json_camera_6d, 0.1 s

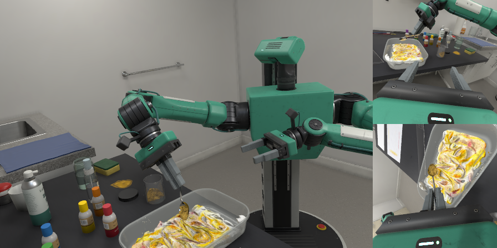R -21 147 711, 54 83 -17, -74 56 37, 7. L 196 90 865, -94 31 -12, -21 -26 94, 80. Camera 480, -10 -95 -29
{"right": {"position": [-0.021, 0.147, 0.711], "rotation": [-0.405, 0.073, -0.912, -0.741, 0.558, 0.374], "gripper": 0.007}, "left": {"position": [0.196, 0.090, 0.865], "rotation": [-0.263, -0.912, -0.314, -0.206, -0.264, 0.942], "gripper": 0.080}}

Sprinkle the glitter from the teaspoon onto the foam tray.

{"right": {"position": [-0.023, 0.141, 0.716], "rotation": [-0.403, 0.174, -0.898, -0.684, 0.595, 0.422], "gripper": 0.000}, "left": {"position": [0.196, 0.090, 0.865], "rotation": [-0.263, -0.912, -0.313, -0.204, -0.265, 0.942], "gripper": 0.080}}
